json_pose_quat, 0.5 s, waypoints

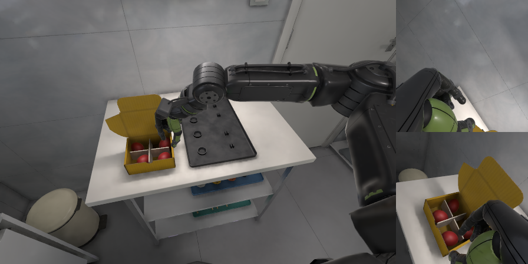R 450 -13 988, -15 13 -98, 80 60 -5, 15, tips 15 25 124, 15 68 125, 6 43 74, -10 40 66, -22 39 59. L 352 404 1145, 62 -79 -4, -76 -61 21, 14, tips 15 -26 125, 15 -67 125, 6 -44 75, -10 -40 66, -21 -39 60. Base. Head -13 46. Camera 100 -17 1372, 67 -16 -72, -23 -97 0
{"right": {"position": [0.450, -0.013, 0.988], "rotation": [0.097, -0.447, -0.889, -0.023], "gripper": 0.015, "thumb": [0.015, 0.025, 0.124], "index": [0.015, 0.068, 0.125], "middle": [0.006, 0.043, 0.074], "ring": [-0.010, 0.040, 0.066], "little": [-0.022, 0.039, 0.059]}, "left": {"position": [0.352, 0.404, 1.145], "rotation": [0.365, 0.679, -0.247, 0.587], "gripper": 0.014, "thumb": [0.015, -0.026, 0.125], "index": [0.015, -0.067, 0.125], "middle": [0.006, -0.044, 0.075], "ring": [-0.010, -0.040, 0.066], "little": [-0.021, -0.039, 0.060]}, "base": [0.000, 0.000, 0.000], "head": [-0.231, 0.803]}

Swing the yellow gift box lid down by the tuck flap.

{"right": {"position": [0.514, -0.043, 1.036], "rotation": [0.197, -0.558, -0.776, -0.219], "thumb": [0.015, 0.026, 0.125], "index": [0.015, 0.067, 0.126], "ring": [-0.010, 0.040, 0.067], "little": [-0.021, 0.039, 0.060]}, "left": {"position": [0.486, 0.306, 1.048], "rotation": [0.327, 0.707, -0.406, 0.478], "index": [0.015, -0.067, 0.126], "middle": [0.006, -0.043, 0.075]}}
